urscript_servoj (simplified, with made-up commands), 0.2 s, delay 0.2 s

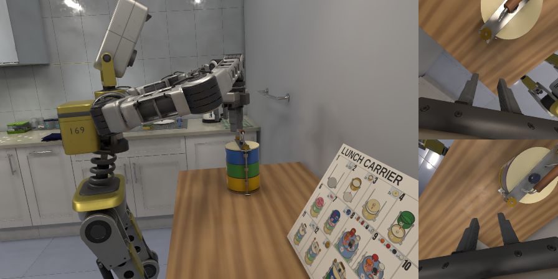R joints 103 39 -84 96 -78 103 104, 448 -161 277, 1 0 -100, 71 71 0, 36. L joints 100 27 -82 88 98 -103 -4, 467 96 270, 1 0 -100, -92 -38 -1, 36. Torso joints 455. Base. Camera 134 -1104 481, 22 95 -24, 97 -24 -6
right: servoj([1.8051, 0.6731, -1.4680, 1.6773, -1.3622, 1.7929, 1.8219])
right: rq_move(172)
left: servoj([1.7487, 0.4633, -1.4238, 1.5369, 1.7152, -1.7898, -0.0751])
left: rq_move(171)
set_torso([0.455])
set_base([0.000, 0.000, 0.0000])

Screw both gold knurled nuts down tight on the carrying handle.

right: servoj([1.8520, 1.0351, -1.4257, 2.0491, -1.2571, 1.8445, 1.8810])
left: servoj([1.8083, 0.8379, -1.4129, 1.9329, 1.8434, -1.8214, -0.0042])
set_base([0.000, 0.000, -0.0003])
